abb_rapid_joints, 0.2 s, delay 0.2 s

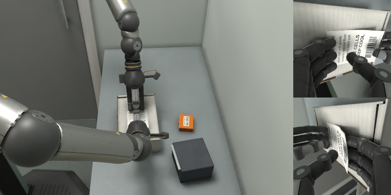R joints 70 22 -126 68 0 33 -125, 526 25 104, -9 81 -58, 9 -58 -81, 14, tips 0 -16 145, 23 15 147, 0 15 147, -23 15 147. L joints 78 38 -120 91 -28 4 -123, 514 114 104, 7 -46 -88, 10 -88 47, 16, tips 0 17 145, 23 -19 148, 0 -16 147, -23 -15 147. Torso joints 900. Base. Camera 606 -665 932, -5 71 -70, 100 5 -2
T_ROB_R: MoveAbsJ [69.8,22.1,-126.0,67.9,0.1,33.1,-124.6], vmax, fine, tool0;
T_ROB_R: g_MoveTo 13.5;
T_ROB_R: Set_thumb [0.0,-15.9,144.7];
T_ROB_R: Set_index [23.0,14.7,146.7];
T_ROB_R: Set_middle [0.0,15.3,146.5];
T_ROB_R: Set_ring [-23.0,14.7,146.8];
T_ROB_L: MoveAbsJ [77.5,38.1,-120.4,90.9,-27.8,3.7,-122.8], vmax, fine, tool0;
T_ROB_L: g_MoveTo 15.5;
T_ROB_L: Set_thumb [0.0,16.7,145.0];
T_ROB_L: Set_index [23.0,-18.8,148.0];
T_ROB_L: Set_middle [0.0,-16.5,147.4];
T_ROB_L: Set_ring [-23.0,-15.3,147.1];
Set_torso [899.7];
Set_base [0.0,0.0,0.0];

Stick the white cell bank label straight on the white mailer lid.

T_ROB_R: MoveAbsJ [73.2,21.5,-127.3,71.7,-3.6,28.2,-123.2], vmax, fine, tool0;
T_ROB_R: g_MoveTo 23.0;
T_ROB_R: Set_thumb [0.0,-15.4,145.1];
T_ROB_R: Set_index [23.0,16.8,147.2];
T_ROB_R: Set_middle [0.0,25.2,148.5];
T_ROB_R: Set_ring [-23.0,19.3,147.7];
T_ROB_L: MoveAbsJ [74.9,37.0,-120.0,88.3,-25.0,4.7,-124.0], vmax, fine, tool0;
T_ROB_L: g_MoveTo 14.0;
T_ROB_L: Set_thumb [0.0,16.9,144.7];
T_ROB_L: Set_index [23.0,-15.0,146.5];
T_ROB_L: Set_middle [0.0,-14.5,146.4];
T_ROB_L: Set_ring [-23.0,-14.4,147.0];
Set_base [0.1,0.0,0.0];
